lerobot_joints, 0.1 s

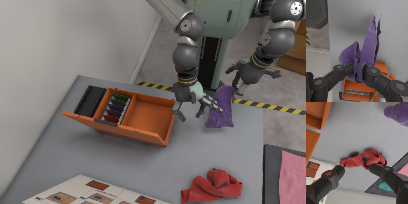R joints 130 8 -122 76 -57 34 45, 661 -9 239, 27 18 -95, -49 87 2, 37, tips 0 -28 145, 23 103 129, 0 26 146, -23 103 129. L joints 142 32 -123 101 -61 46 -11, 525 123 263, 2 -27 -96, 100 9 -1, 0, tips 0 10 143, 23 -87 142, 0 -6 144, -23 -77 145. Torso joints 589. Base. Camera 1040 26 896, -51 -23 -83, -29 95 -9
{"right_j1.pos": 130.5, "right_j2.pos": 8.0, "right_j3.pos": -122.2, "right_j4.pos": 75.9, "right_j5.pos": -56.6, "right_j6.pos": 33.6, "right_j7.pos": 45.0, "right_grip.pos": 29, "right_thumb_x.pos": 0.0, "right_thumb_y.pos": -28.2, "right_thumb_z.pos": 144.8, "right_index_x.pos": 23.0, "right_index_y.pos": 102.7, "right_index_z.pos": 129.0, "right_middle_x.pos": 0.0, "right_middle_y.pos": 26.1, "right_middle_z.pos": 146.4, "right_ring_x.pos": -23.0, "right_ring_y.pos": 102.9, "right_ring_z.pos": 129.0, "left_j1.pos": 141.6, "left_j2.pos": 31.9, "left_j3.pos": -122.7, "left_j4.pos": 100.8, "left_j5.pos": -60.8, "left_j6.pos": 46.2, "left_j7.pos": -11.2, "left_grip.pos": 0, "left_thumb_x.pos": 0.0, "left_thumb_y.pos": 10.2, "left_thumb_z.pos": 143.4, "left_index_x.pos": 23.0, "left_index_y.pos": -86.7, "left_index_z.pos": 141.6, "left_middle_x.pos": 0.0, "left_middle_y.pos": -6.4, "left_middle_z.pos": 144.0, "left_ring_x.pos": -23.0, "left_ring_y.pos": -77.3, "left_ring_z.pos": 145.1, "t1.pos": 589.0, "forward.pos": 0.0, "left.pos": 0.0, "turn_left.pos": 0.0}

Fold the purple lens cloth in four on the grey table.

{"right_j1.pos": 130.4, "right_j2.pos": 15.2, "right_j3.pos": -121.4, "right_j4.pos": 84.4, "right_j5.pos": -50.5, "right_j6.pos": 28.8, "right_j7.pos": 40.5, "right_grip.pos": 29, "right_thumb_x.pos": 0.0, "right_thumb_y.pos": -28.7, "right_thumb_z.pos": 145.3, "right_index_x.pos": 23.0, "right_index_y.pos": 103.0, "right_index_z.pos": 128.7, "right_middle_x.pos": 0.0, "right_middle_y.pos": 25.8, "right_middle_z.pos": 146.4, "right_ring_x.pos": -23.0, "right_ring_y.pos": 102.6, "right_ring_z.pos": 128.6, "left_j1.pos": 141.7, "left_j2.pos": 31.6, "left_j3.pos": -123.1, "left_j4.pos": 100.0, "left_j5.pos": -61.0, "left_j6.pos": 46.6, "left_j7.pos": -11.9, "left_grip.pos": 0, "left_thumb_x.pos": 0.0, "left_thumb_y.pos": -7.6, "left_thumb_z.pos": 134.4, "left_index_x.pos": 23.0, "left_index_y.pos": -88.8, "left_index_z.pos": 140.0, "left_middle_x.pos": 0.0, "left_middle_y.pos": 17.6, "left_middle_z.pos": 129.9, "left_ring_x.pos": -23.0, "left_ring_y.pos": -77.4, "left_ring_z.pos": 145.0, "t1.pos": 589.1, "forward.pos": 0.0, "left.pos": 0.0, "turn_left.pos": 0.0}
